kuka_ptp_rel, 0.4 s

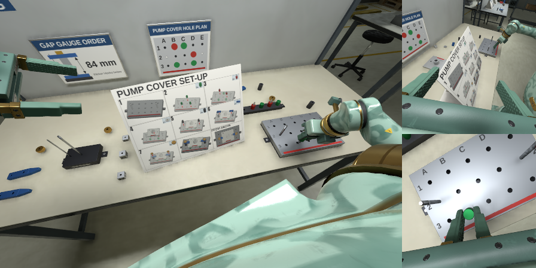R joints -47 43 49 127 -155 93 1, 251 -535 916, 30 -15 -94, -49 -87 -2, 18. L joints 71 48 -48 106 -84 75 -63, 469 88 1199, 5 -90 -44, -100 -1 -9, 110. Torso joints 362. Base. Camera 124 -33 1390, 53 -26 -80, -44 -90 0

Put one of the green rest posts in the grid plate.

R: PTP_REL {A1 0.24, A2 0.34, A3 -1.12, A4 0.45, A5 -1.24, A6 0.12, A7 1.03}
R: GRIP(0.0)
L: PTP_REL {A1 0.01, A2 -0.03, A3 -0.02, A4 -0.05, A5 0.00, A6 0.01, A7 -0.03}
